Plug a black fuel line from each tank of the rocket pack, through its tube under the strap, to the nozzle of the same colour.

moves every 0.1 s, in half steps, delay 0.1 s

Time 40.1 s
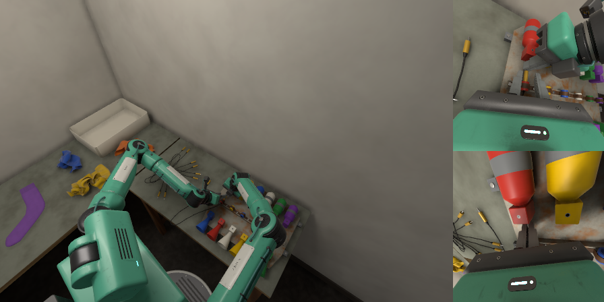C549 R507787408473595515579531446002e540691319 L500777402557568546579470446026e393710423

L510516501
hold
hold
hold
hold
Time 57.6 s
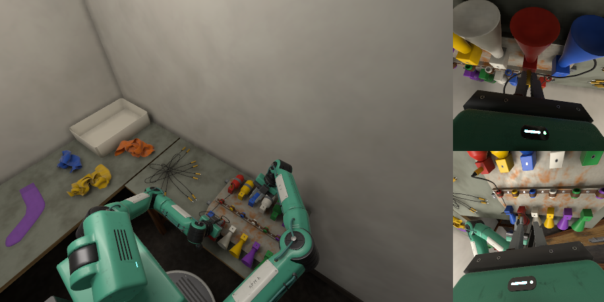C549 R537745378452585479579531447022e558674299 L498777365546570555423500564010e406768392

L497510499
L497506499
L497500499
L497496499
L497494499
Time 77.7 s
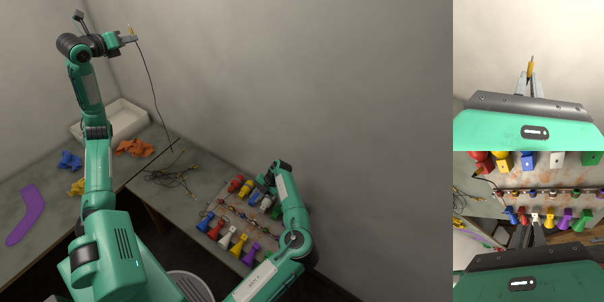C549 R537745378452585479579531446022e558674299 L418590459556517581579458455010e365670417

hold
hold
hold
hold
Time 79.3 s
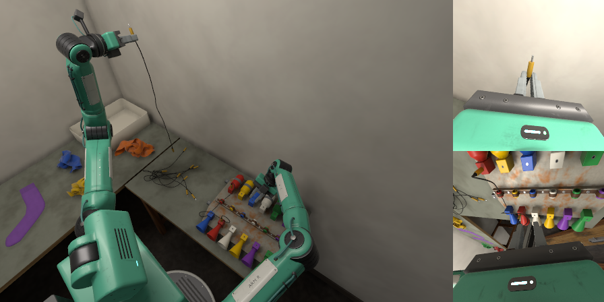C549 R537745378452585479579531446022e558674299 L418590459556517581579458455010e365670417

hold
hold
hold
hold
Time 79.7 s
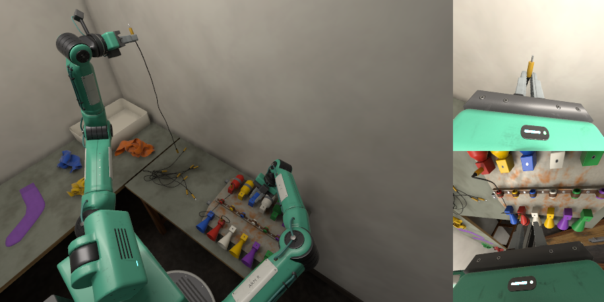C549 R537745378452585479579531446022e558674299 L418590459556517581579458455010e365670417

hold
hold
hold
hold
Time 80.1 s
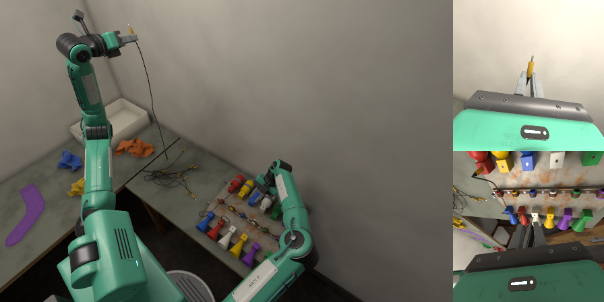C549 R537745378452585479579531446022e558674299 L418590459556517581579458455010e365670417

hold
hold
hold
hold
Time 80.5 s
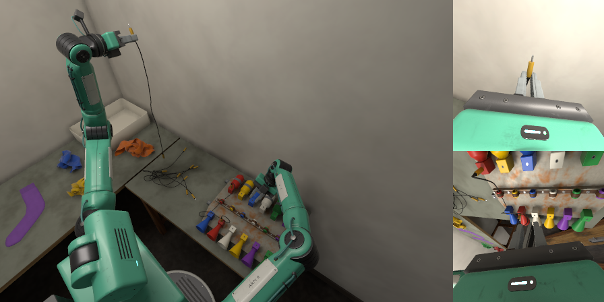C549 R537745378452585479579531446022e558674299 L418590459556517581579458455010e365670417

hold
hold
hold
hold
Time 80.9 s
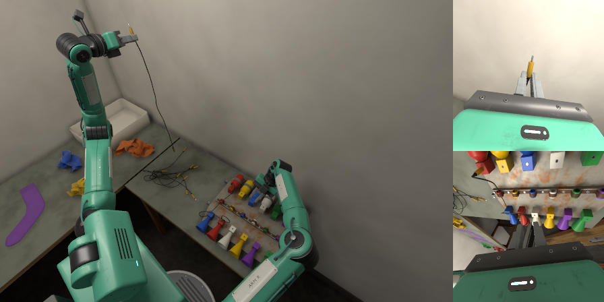C549 R537745378452585479579531446022e558674299 L418590459556517581579458455010e365670417

hold
hold
hold
hold
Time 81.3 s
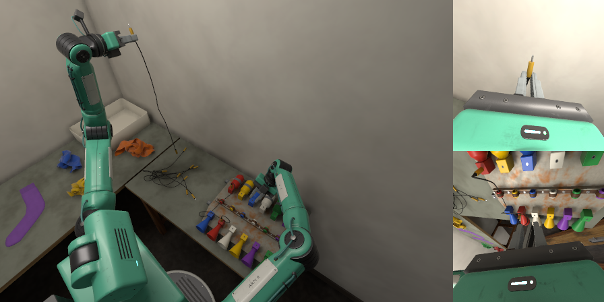C549 R537745378452585479579531446022e558674299 L418590459556517581579458455010e365670417

hold
hold
hold
hold
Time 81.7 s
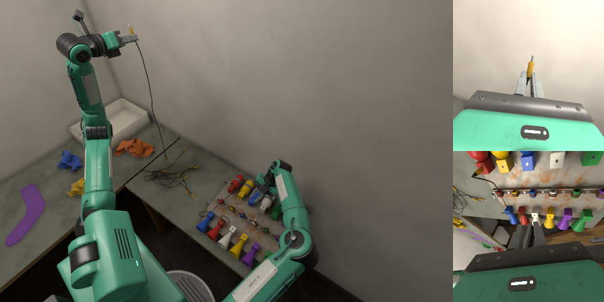C549 R537745378452585479579531446022e558674299 L418590459556517581579458455010e365670417

hold
hold
hold
hold
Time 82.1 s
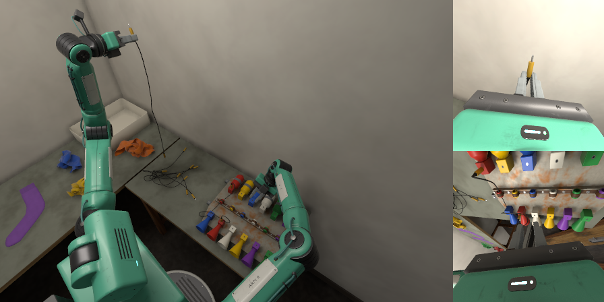C549 R537745378452585479579531446022e558674299 L418590459556517581579458455010e365670417

hold
hold
hold
hold
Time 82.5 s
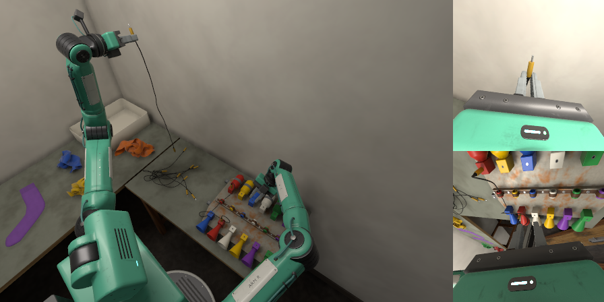C549 R537745378452585479579531446022e558674299 L418590459556517581579458455010e365670417

L501528506
L504562519
L505594532e442574497
L508612537
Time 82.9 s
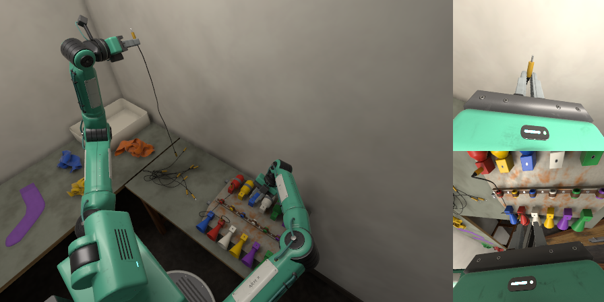C549 R537745378452585479579531446022e558674299 L418597461556517581579459455010e362676417

L514624531498502504500
L523626519494504509500
L535628500485508521500
L547626481476512531500
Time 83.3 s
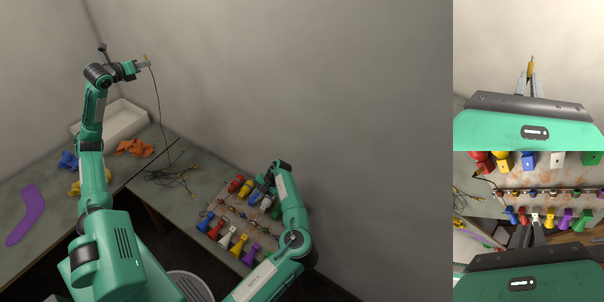C549 R537744379452585479579531446022e558674299 L421623469556520581580460455010e346692413

L558618460474516534500
L565612442474518534500
L568604431474518534500
L568598424473518533500
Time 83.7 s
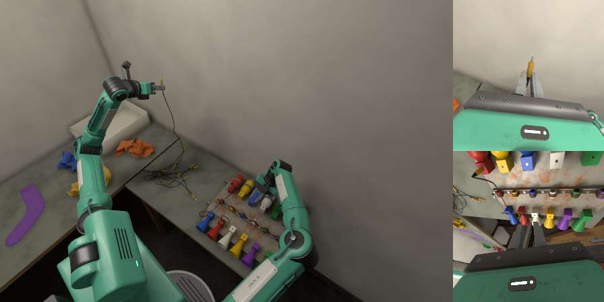C549 R537745378452585479579531446022e558674299 L433649462556546569583470452010e345695413

L570594423473518533500
L572596422473520533500
L570594423472522531500
L568594424473522528500
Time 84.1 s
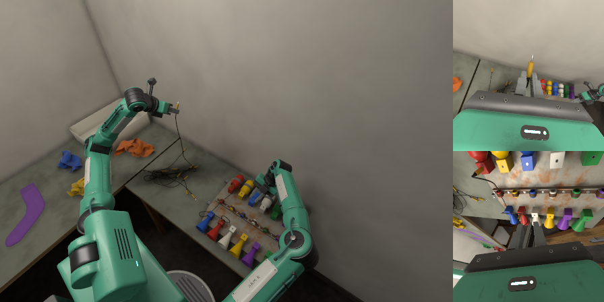C549 R537744378452585479579531446022e558674299 L448670446550571550582480446010e355697417

L569594421473522528500e554500516
L569592421473522528500e553498515
L567590422473524525500e552496513
L567594422472524524500e558504511
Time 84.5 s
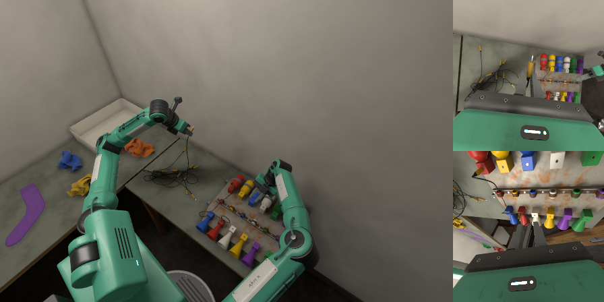C549 R537744379452585479579531447022e558674299 L462690431540588527576485437010e367698421

L567592425471524522500
L566592423471524522500
L566592423470524520500
L566590423470524520500
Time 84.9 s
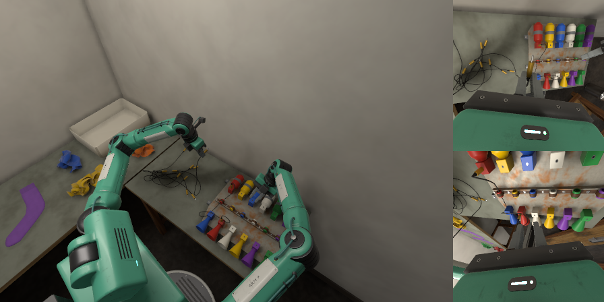C549 R537745378452585479579531446022e558674299 L476710415526597501567483427010e381701423

L566588423469524519500
L565590421469524519500
L562590425475520513500
R497502499500500500505 L560594426480514510500e570550481
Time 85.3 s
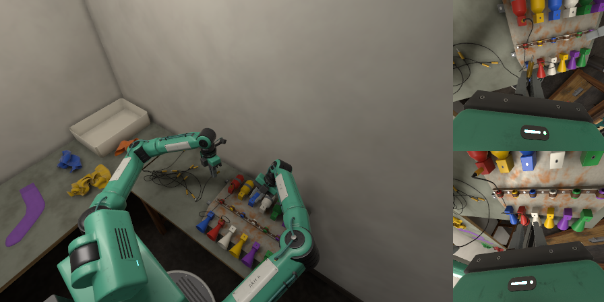C549 R537745378452585479579531446022e558673299 L490730399510597476556475421010e399711422

R488522514 L554596430
R476544531 L545602435496502500500
R469562545 L535608442
R464570549 L525610448500494500500
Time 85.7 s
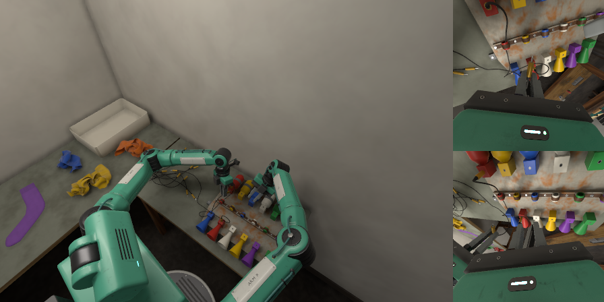C549 R535749382452585478579531447022e556677303 L502751385503594466552470420010e411722418

R461576544 L511600456502468499500
R459580536 L500590461502442499500
R457580521 L493570469501440497500
R455580511 L494550475499452498500e473530493
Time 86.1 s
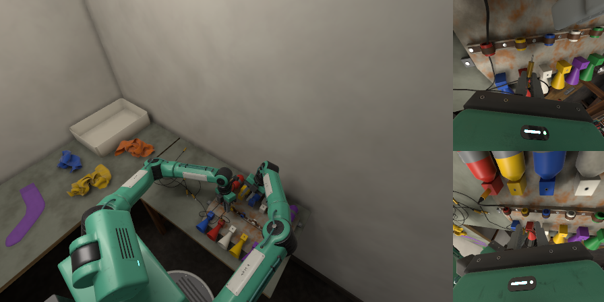C549 R527765392452585478579531447027e547690314 L505773375510594468568470433010e410735414

R464568498 L498526485500474500500
R475550494
R487524494
R494506494 L501498497500500500500
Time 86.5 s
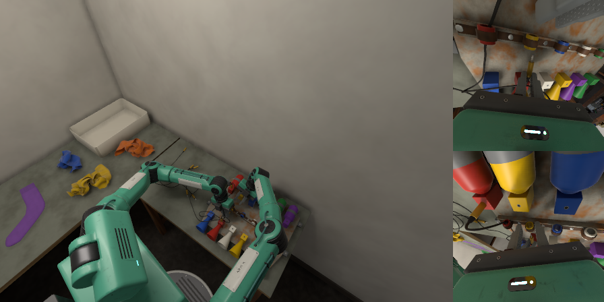C549 R520780393452585478579531447027e543699317 L504780372518594471581470450010e406739413

hold
L499498498
hold
hold
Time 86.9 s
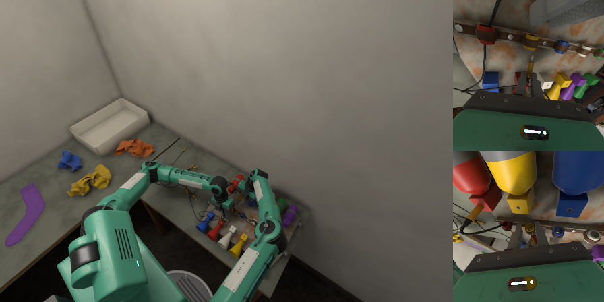C549 R519781393452585479579531447027e544699317 L504780372518594471581469450010e406739413

hold
hold
hold
L497500499
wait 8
R495506496 L500508500503500498500
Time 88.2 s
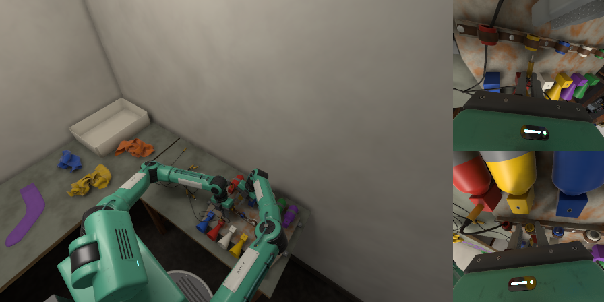C549 R519781393452585479579531447027e544699317 L504780373518594471581470450010e406739413

R491514494 L500518504507500496500
R489518493 L503520510509500492500
R491516494 L509514515509502492500
R490514492 L513510518512502493500
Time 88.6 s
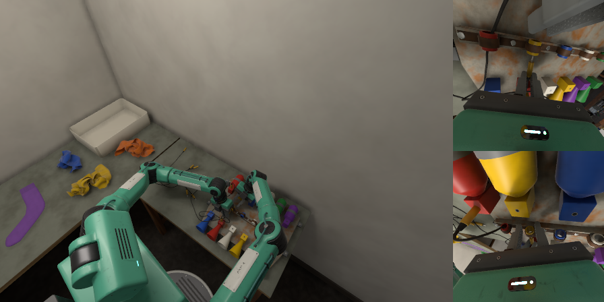C549 R517784392452585479579531447027e543701317 L505784374521595476579469448010e405740413

R490512492501500502500 L513506518512500493500
R494506494 L513502518
L513500518
R498498497 L515498517
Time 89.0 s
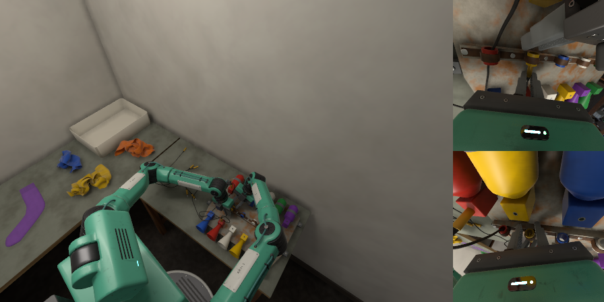C549 R516786391452585479579532447027e544702317 L507785379525595481578469446010e405740413

L511498514
L507496508
hold
hold
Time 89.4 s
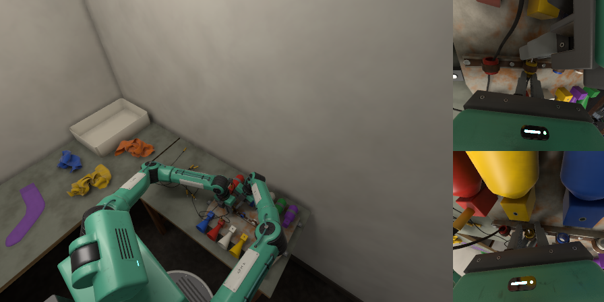C549 R516787391452585479579532447027e544702317 L510785381525595481578469446010e406739413

R501498497500500500473
hold
hold
hold
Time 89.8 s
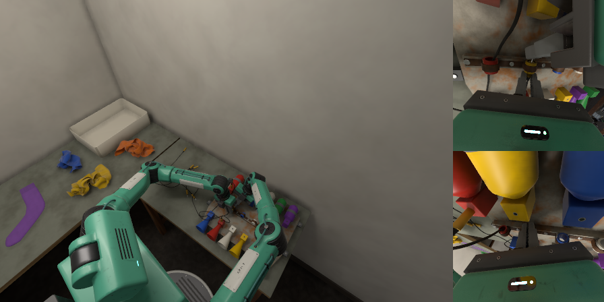C549 R516787391452585479579531447002e544702317 L510785381525595481578469446010e406739413

hold
hold
L499500498500500500516
hold
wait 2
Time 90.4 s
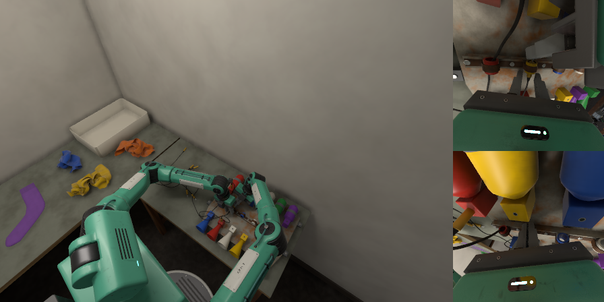C549 R516787391452585479579531447002e544702317 L509785381525595481578469446026e406739413

L496482500510496494500
L488458503526490482500
R501498502503502498500 L480436505542482470500
R509498511508504493500 L476430507554478462500
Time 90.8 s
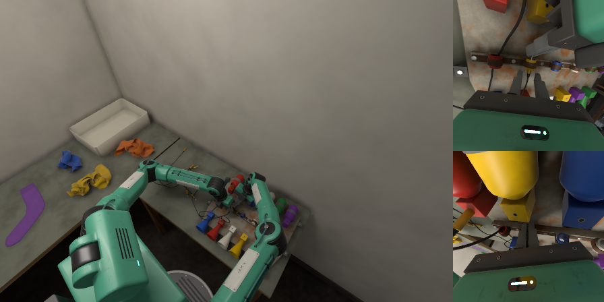C549 R516787391452585479579532447002e544702317 L508780382533594494578469446026e403738414

R515500517518506487500 L491440517561476458500
R516504518530512480500e525458480 L515462536560476457500
R519504519538516475500 L533494543549480466500
R519502519541516471500 L543530537526488482500
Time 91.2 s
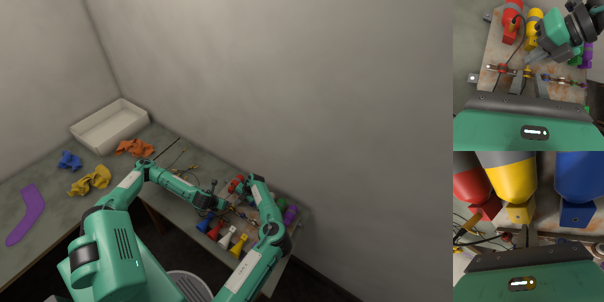C549 R519787395461592496579531447002e547697314 L508770388556573538578469446026e398737415

R516496518535514477500 L545550524510496494500
R513488518522508487500 L537552515
R510486513510504494500 L523538507
R503492505 L510516501
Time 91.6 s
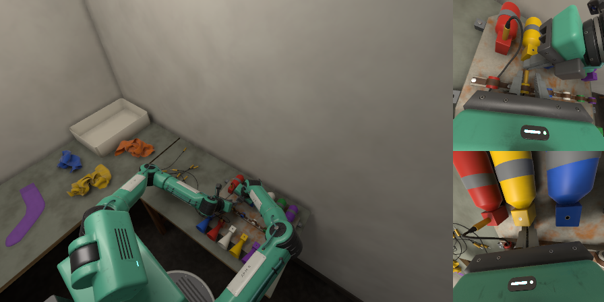C549 R522786400474595518579532447002e551687310 L516780393558567546578469446026e402743411

hold
hold
hold
hold
L504512502498500501500
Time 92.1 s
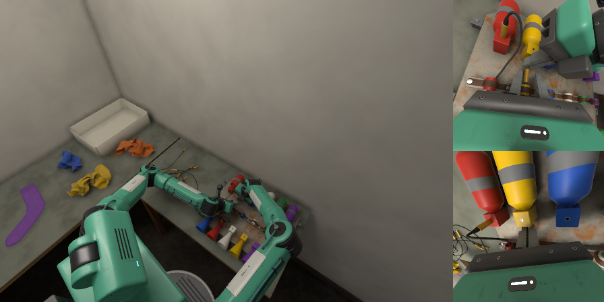C549 R522786400475595519579531447002e551686310 L517781393558567546578469446026e403744411

L509522506495502503500
L505516504
hold
L499498498
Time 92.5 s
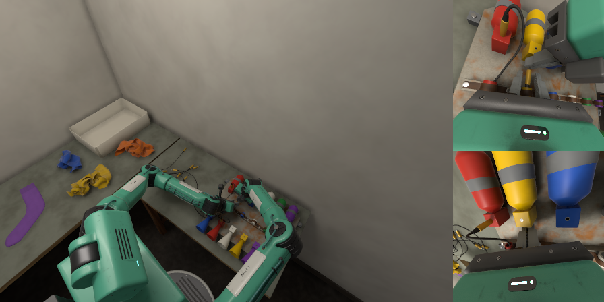C549 R522786400475595518579531447002e551686310 L518784394558569543578469446026e403744411

L501498497500500500474
hold
hold
hold
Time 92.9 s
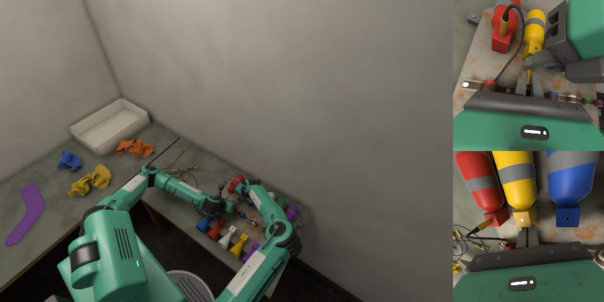C549 R522786400474595518579531447002e551686310 L518784394558569543578469446010e403744411

hold
hold
R499498498500500500520
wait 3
R505480492
